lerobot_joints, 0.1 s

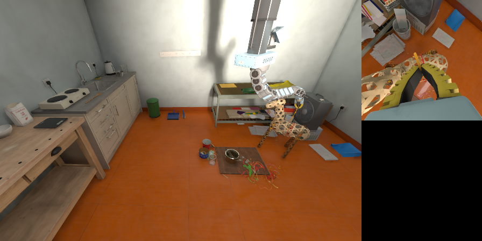R joints 79 15 -36 6 -39 -22 -34, 776 -256 707, 45 -8 -89, 23 -95 20, 0. Torso joints 124. Base. Camera -1282 -722 1588, 47 70 -54, 82 -58 -4
{"j1.pos": 79.3, "j2.pos": 15.1, "j3.pos": -36.1, "j4.pos": 5.6, "j5.pos": -38.7, "j6.pos": -22.5, "j7.pos": -34.2, "grip.pos": 0, "t1.pos": 123.8, "forward.pos": 0.0, "left.pos": 0.0, "turn_left.pos": 0.0}

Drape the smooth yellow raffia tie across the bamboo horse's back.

{"j1.pos": 76.9, "j2.pos": 12.0, "j3.pos": -36.1, "j4.pos": 9.0, "j5.pos": -44.3, "j6.pos": -24.2, "j7.pos": -41.5, "grip.pos": 1, "t1.pos": 122.6, "forward.pos": -0.1, "left.pos": 0.2, "turn_left.pos": 0.0}
